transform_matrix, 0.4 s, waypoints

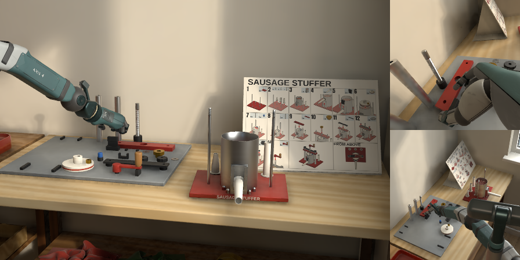R 778 443 935, 19 77 -61, 91 -38 -19, 35, tips 15 12 125, 15 81 125, 6 43 74. Base. Camera 356 -1295 1391, 37 90 -25, 93 -38 1
matrix: 0.375 0.907 0.191 0.778 0.514 -0.375 0.772 0.443 0.772 -0.191 -0.607 0.935; gripper: 0.035; thumb: 0.015 0.012 0.125; index: 0.015 0.081 0.125; middle: 0.006 0.043 0.074
base: 0.000 0.000 0.000

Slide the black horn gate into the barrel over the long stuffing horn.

matrix: 0.376 0.906 0.192 0.777 0.514 -0.376 0.771 0.446 0.771 -0.192 -0.608 0.905; gripper: 0.034; thumb: 0.015 0.013 0.125
